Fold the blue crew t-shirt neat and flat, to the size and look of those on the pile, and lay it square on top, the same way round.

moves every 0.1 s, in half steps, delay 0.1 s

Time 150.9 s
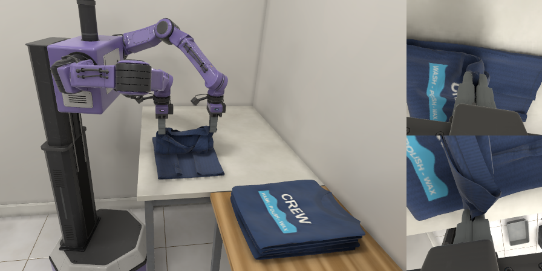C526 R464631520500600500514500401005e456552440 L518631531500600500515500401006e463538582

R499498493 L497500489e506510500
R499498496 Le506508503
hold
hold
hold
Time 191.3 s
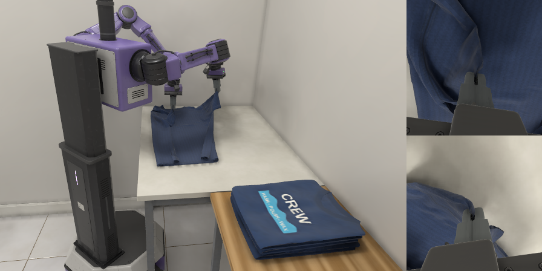C526 R528621644517598503589485457004e518552559 L467642623500600500599500510003e407529635

R503500500 L480474505500498500500
R508500503500498497500 L459448509500496500500
R511500503500498494500 L438424513500494500500
R510500504502498493500 L423416513500494500500e412430510
R510500504502498493500 L415412510500494500500
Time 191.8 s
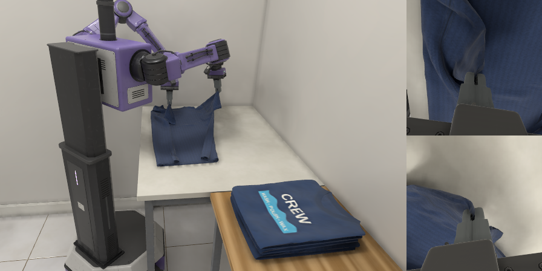C526 R529621644520598503589483458004e518552560 L458632624500600500599500513003e398520635

R511500506502498493500 L409414507499494501500
R514500506500498492500 L405420502497496506500
R514500506500498492500 L402430500498498510500e398456498
R515500505500498492500 L400444497498500516500
R515500505500498492500 L398458495498500518500
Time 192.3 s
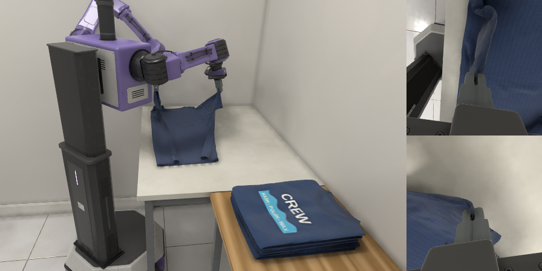C526 R532621645525597504589479459004e517552561 L439616625498600500599502515003e376508635

R517500506502498490500e500508503 L395476492497500523500
R517500506502498490500 L397492491495500524500
R517502506502498490500 L398508490497500525500
R514500506500498492500 L400520488497498525500e476498501
R514500506500498492500 L404528487497500525500
